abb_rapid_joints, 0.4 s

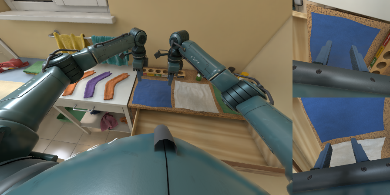R joints 72 9 -57 66 -119 108 -43, 553 -60 912, -2 1 -100, 100 0 -2, 45. L joints 82 20 -76 68 79 -97 -43, 565 110 911, 0 -1 -100, 100 0 0, 43. Torso joints 348. Base. Camera 105 11 1272, 64 9 -76, 14 -99 0
T_ROB_R: MoveAbsJ [71.9,8.8,-57.3,65.5,-118.8,108.1,-43.0], vmax, fine, tool0;
T_ROB_R: g_MoveTo 45.1;
T_ROB_L: MoveAbsJ [81.8,19.7,-76.3,68.1,78.9,-96.7,-43.5], vmax, fine, tool0;
T_ROB_L: g_MoveTo 43.0;
Set_torso [347.6];
Set_base [0.0,0.0,0.0];

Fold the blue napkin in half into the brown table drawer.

T_ROB_R: MoveAbsJ [71.9,8.7,-57.3,65.3,-118.8,108.0,-43.1], vmax, fine, tool0;
T_ROB_L: MoveAbsJ [81.8,19.6,-76.3,67.9,78.9,-96.6,-43.6], vmax, fine, tool0;
Set_base [5.1,-1.8,0.8];
